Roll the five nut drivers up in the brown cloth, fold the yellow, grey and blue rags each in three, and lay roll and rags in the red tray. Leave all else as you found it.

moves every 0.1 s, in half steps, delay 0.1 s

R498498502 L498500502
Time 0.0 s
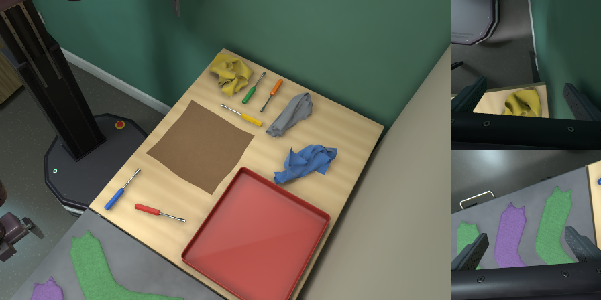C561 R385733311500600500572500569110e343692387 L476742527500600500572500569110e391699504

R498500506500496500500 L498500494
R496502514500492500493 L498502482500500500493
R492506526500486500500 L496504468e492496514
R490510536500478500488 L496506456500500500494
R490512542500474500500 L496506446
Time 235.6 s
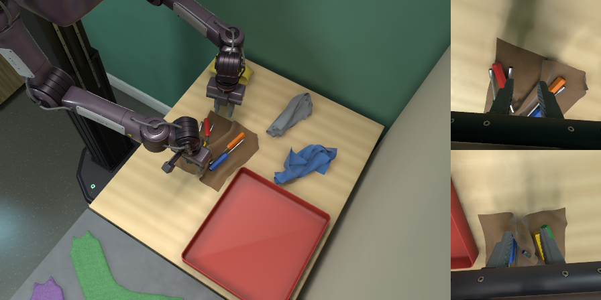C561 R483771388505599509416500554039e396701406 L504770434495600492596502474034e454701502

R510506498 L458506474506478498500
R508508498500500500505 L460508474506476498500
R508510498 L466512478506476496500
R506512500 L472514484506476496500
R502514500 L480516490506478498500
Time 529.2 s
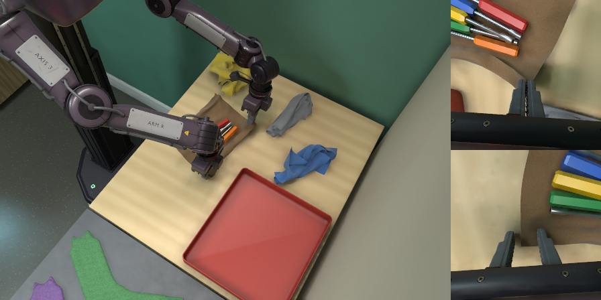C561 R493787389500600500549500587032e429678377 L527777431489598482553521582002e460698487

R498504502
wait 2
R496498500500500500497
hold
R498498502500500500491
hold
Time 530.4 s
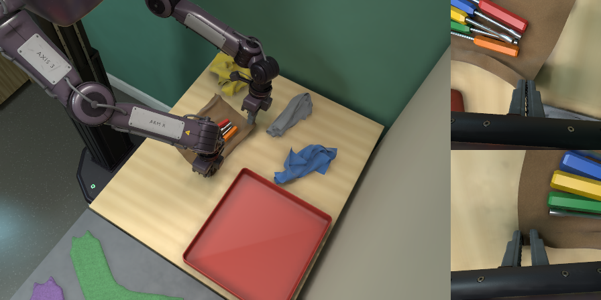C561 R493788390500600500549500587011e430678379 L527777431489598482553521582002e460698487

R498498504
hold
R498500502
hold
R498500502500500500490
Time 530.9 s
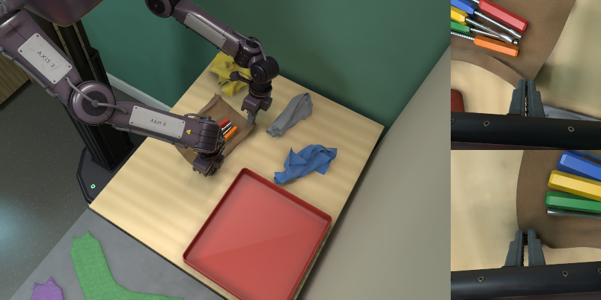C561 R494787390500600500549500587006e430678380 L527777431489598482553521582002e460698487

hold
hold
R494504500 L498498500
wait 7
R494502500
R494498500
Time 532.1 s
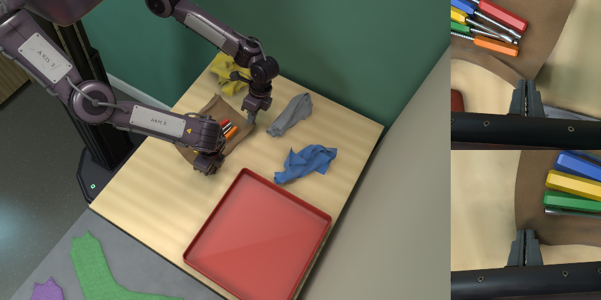C561 R494787391500600500549500587002e430678380 L527777431489598482553521582002e460698487

R494492498
R496486498502504498500
R498482500504508496500
R498480500506510496500
R498482498506512496500
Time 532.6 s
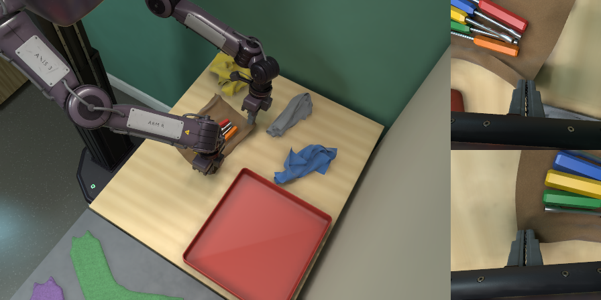C561 R494785391501600501552498586002e428678377 L527777431488598482553521582002e460698487

R498484498506510498500
R498486498504508498500
R498490500502506498500
R498494500
R498496500
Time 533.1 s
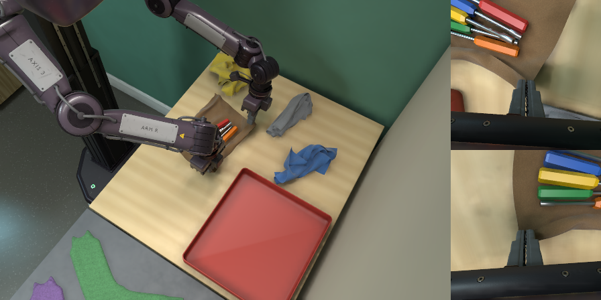C561 R494781390504600506559493581002e425679373 L527777431489598482553521582002e460698487

hold
hold
R500500498
R502500496502500498500 L498500500
R504500494502498498500 L500504500502500500500
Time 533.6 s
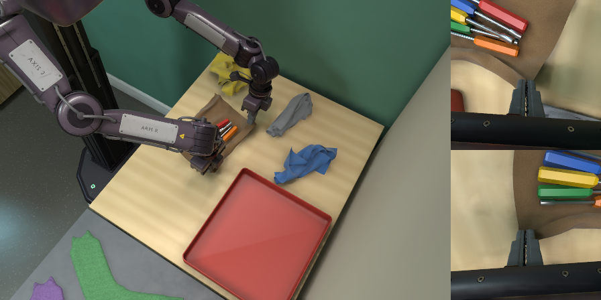C561 R494781390504600506559493581002e425678373 L527777431489598482553521582002e460698487

R504502492502498498500 L500504500502500498500
R508502492502498498500 L498504500502500498500
R508500490502498498500 L498504502502500498500
R508498490502498498500 L500502500502500498500
R508498490502498498500 L500502500504500498500
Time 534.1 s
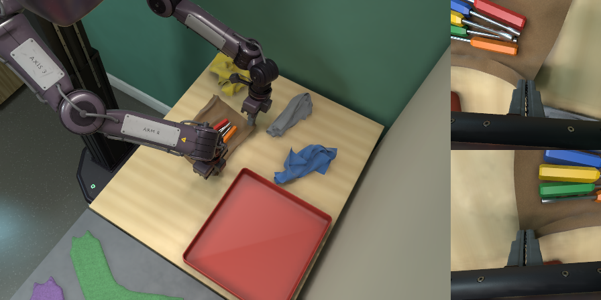C561 R497782387505600508557490582002e426678374 L528778431490598484553519583002e461698487

R510498490502496496500 L500502500504500498500
R512498490502496496500 L500500500502500498500
R510496490502498498500 L498500500502500498500
R508496492502498498500 L498500500502500498500
R504496494502498498500 L498500500502500498500
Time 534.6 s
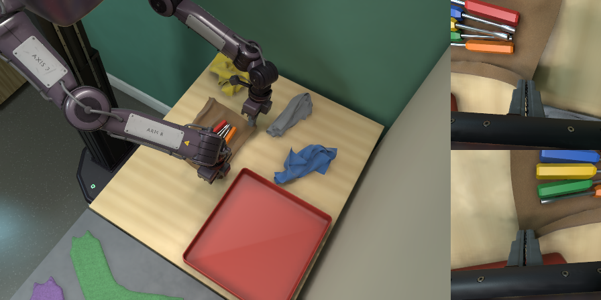C561 R500782384507599511555487583002e429676375 L528779431491599487553516583002e462697488

R502494496502498498500 L498496500
R498488500 L498494502
R494484500 L496490502
R492482502 L494486502
R492478504 L496484504
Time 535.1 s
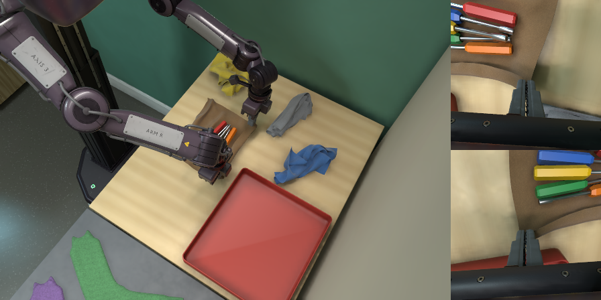C561 R501779384508599512553486583002e429675374 L528778431492599488553515583002e462698488

R492476504 L496482504
R490476504e496490484 L496480504
R490478506 L494482504
R492480504 L494484504
R490482506 L494484504
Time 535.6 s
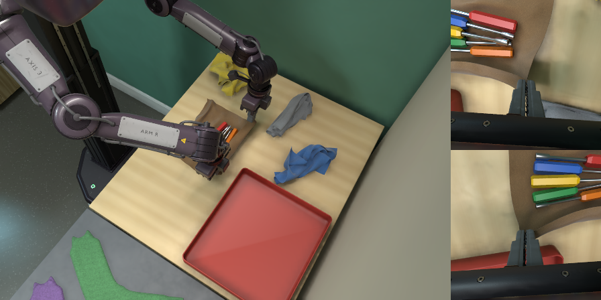C561 R499774385508599512553486583002e426674368 L527774432492599488553515583002e459698488

R490484506 L494486504
R488486506 L492486506
R488486508 L490486508502500500500
R488486508 L490486508
R488486508 L490488506
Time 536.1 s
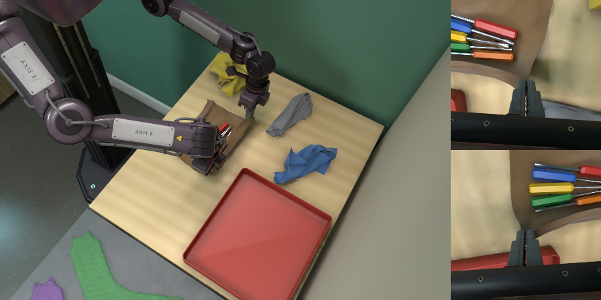C561 R497770386508599512553486583002e422675366 L526770433492599488553514583002e457699489

R488488508 L492488506
R488490506 L492490506
R490492506 L492492506
R492494506 L492494504
hold
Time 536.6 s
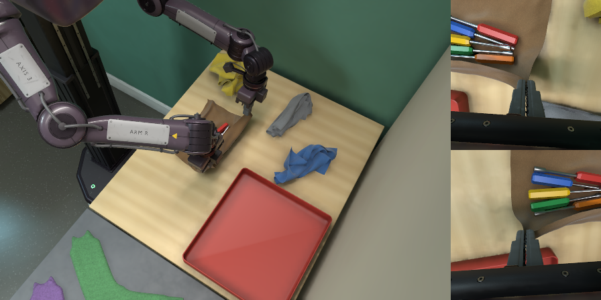C561 R494768388508599512553486583002e420675364 L523768434492599489553514584002e454700490

hold
hold
hold
hold
R498500500 L498496504
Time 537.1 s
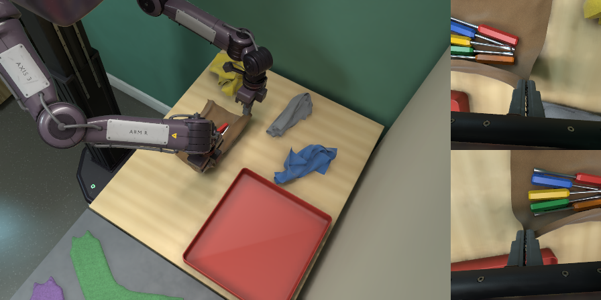C561 R494767388508599512553486583002e419675364 L523768434492599489553514584002e454700490

L496494504
R498500498 L494492506
R500502498 L492490508
R500502496500498500500 L492488508498500498500
R500502498 L492488508
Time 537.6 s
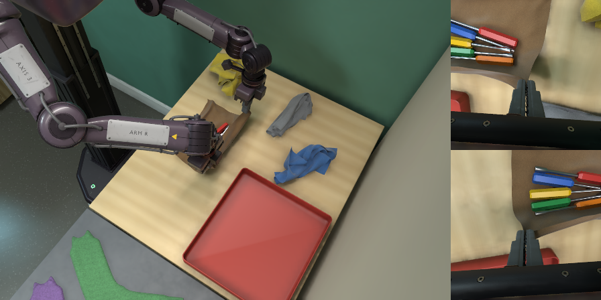C561 R494768387508599512553486584002e419675364 L522766435492599488553514584002e452700490

R500502498 L492490508
R500504498 L492492508
R500502498 L492492506
R500502500 L492492506
R500502500 L492492506
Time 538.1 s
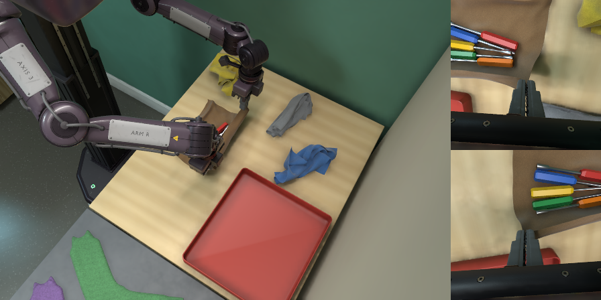C561 R495769386507599512553486584002e420675364 L520764437493599488553514583002e449700491

R500502500 L492494506
R500502498 L492494504
R500502498 L494494504
hold
R498500500 L496498502
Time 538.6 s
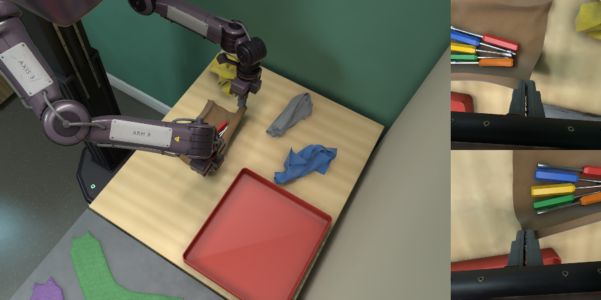C561 R495771386507599512553486584002e421675365 L519762438493599488553514583002e447700492

hold
L498498502
R498498502
hold
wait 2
R500500500 L500500500
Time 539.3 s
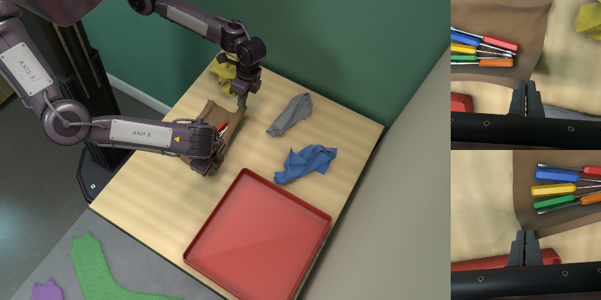C561 R495771386507599512553486584002e421675365 L519762438493599488553514583002e446700492

R502504500498500500500 L502502498
R504508498496500502500 L504506498
R508512498496500502500 L508508496
R508514498494502502500 L510512494
R508516498494500502500 L508516494502500500500
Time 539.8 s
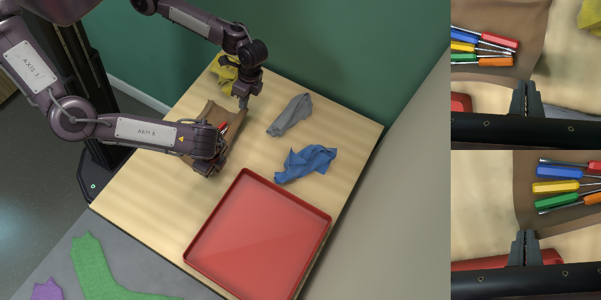C561 R497773385506599510553489584002e424675367 L520764437493599488553514583002e448700491

R508516498494500504500 L508516494
R506516498 L510516492
R506516498496500502500 L510522492
R506518498494500502500 L512526490
R506520498494500504500 L514528490
